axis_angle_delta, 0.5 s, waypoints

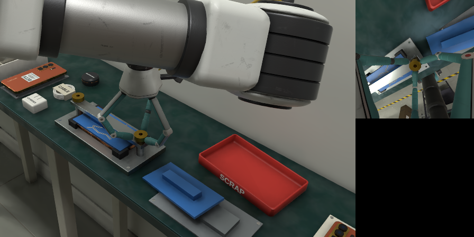R 450 -101 38, 0 1 -100, -89 -46 0, 31, tips 0 -22 165, 20 10 166, -18 11 166. Base. Camera -36 -615 623, 62 53 -58, 68 -73 6

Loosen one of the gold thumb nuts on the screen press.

position: 0.0 -0.1 -0.1; rotation: 0.00 0.00 -1.00 77.8; gripper: 3.5; thumb: 0.0 -0.1 0.1; index: 0.1 0.1 0.1; middle: -0.3 0.1 0.1
base: 0.0 0.0 0.0
